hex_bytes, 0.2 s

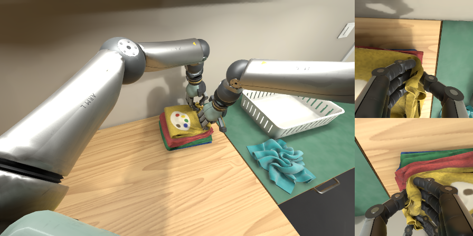R 133 503 467, -13 95 28, -96 -5 -27, 7, tips 0 -14 144, 23 8 146, 0 10 147, -23 8 146. L 99 503 590, 15 99 8, 95 -16 27, 7, tips 0 16 144, 23 -6 146, 0 -9 147, -23 -6 146. Base. Head 16 45. Camera 611, 0 71 70, 100 0 0

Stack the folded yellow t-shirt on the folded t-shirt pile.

8007DA7FE800800800E378007E780480081B7FB80082A7FF800820804801821807800800800E3B8008178088007C68038007CA7FB8007D3803800800800800800
